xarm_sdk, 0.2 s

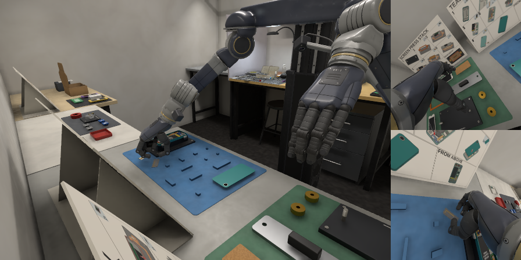R 531 -181 18, 0 1 -100, 85 -53 0, 14, tips 18 26 107, 17 67 108, 6 43 74, -10 40 66, -21 39 59. L 430 268 192, 0 0 -100, -100 0 0, 96, tips 15 12 123, 21 -106 124, 4 -106 125, -13 -107 122, -28 -104 102. Base. Camera 836 436 386, -57 -73 -38, -77 63 -5
right.set_servo_cartesian([530.9, -180.7, 17.9, -179.8, -0.3, 58.1])
right.set_gripper_position(121)
right.move_thumb(17.6, 26.4, 106.5)
right.move_index(17.3, 66.8, 107.6)
right.move_middle(6.1, 43.3, 73.7)
right.move_ring(-10.0, 40.0, 66.1)
right.move_little(-21.2, 39.2, 59.3)
left.set_servo_cartesian([429.6, 268.3, 192.5, 179.9, -0.1, -90.0])
left.set_gripper_position(850)
left.move_thumb(15.1, 12.0, 123.1)
left.move_index(21.1, -105.7, 124.2)
left.move_middle(4.0, -106.2, 125.3)
left.move_ring(-12.5, -106.9, 121.5)
left.move_little(-28.1, -104.4, 102.2)
base.move(0.0, 0.0, 0.0)

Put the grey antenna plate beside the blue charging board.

right.set_servo_cartesian([530.8, -179.8, 15.8, -179.7, 0.1, 51.4])
right.set_gripper_position(124)
right.move_thumb(17.6, 26.9, 106.6)
right.move_index(17.2, 66.5, 107.5)
right.move_middle(6.1, 43.4, 74.0)
right.move_ring(-10.0, 40.5, 65.9)
right.move_little(-20.9, 39.2, 59.3)
left.set_servo_cartesian([429.6, 268.2, 192.5, 179.9, -0.1, -90.0])
base.move(-0.2, -0.1, 0.0)
